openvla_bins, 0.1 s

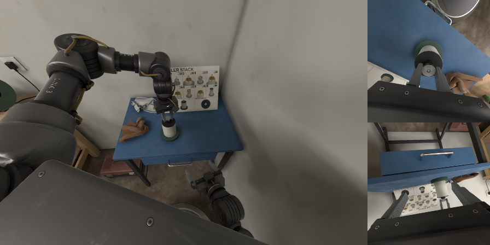R 73 214 583, -34 -32 88, -92 29 -25, 110. L -86 -24 675, 0 64 77, -91 32 -27, 31. Base. Head 18 50. Camera 1455, 0 -64 -77

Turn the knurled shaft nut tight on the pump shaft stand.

128 128 128 128 128 128 255 128 128 128 128 128 128 106 128 128 128 128 128
